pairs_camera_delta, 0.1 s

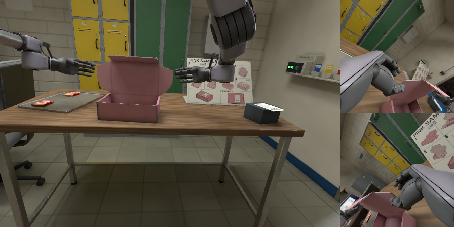R 39 -199 852, -100 7 3, 1 -30 95, 30, tips 15 24 124, 23 70 125, 5 69 125, -13 70 122, -33 70 109. L -383 -225 847, 98 20 5, -1 30 -95, 30, tips 15 -25 124, 22 -69 125, 5 -70 125, -13 -70 122, -33 -71 109. Base. Camera 1097, 6 -94 -33

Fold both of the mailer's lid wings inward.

R: position x=-11 y=+1 z=+2 rotation rx=+0.0 ry=+0.1 rz=+0.0 grip=+1 thumb thumb_x=+0 thumb_y=+0 thumb_z=+0 index index_x=+0 index_y=+0 index_z=+0 middle middle_x=+0 middle_y=+0 middle_z=+0 ring ring_x=+0 ring_y=-1 ring_z=+0 little little_x=+0 little_y=+0 little_z=+0 | L: position x=+13 y=+3 z=+1 rotation rx=+0.0 ry=-0.2 rz=-0.1 grip=-1 thumb thumb_x=+0 thumb_y=+0 thumb_z=+0 index index_x=+0 index_y=+0 index_z=+0 middle middle_x=+0 middle_y=+0 middle_z=+0 ring ring_x=+0 ring_y=-1 ring_z=+0 little little_x=+0 little_y=+0 little_z=+0 | base forward=+0 left=+0 turn_left=+0.0
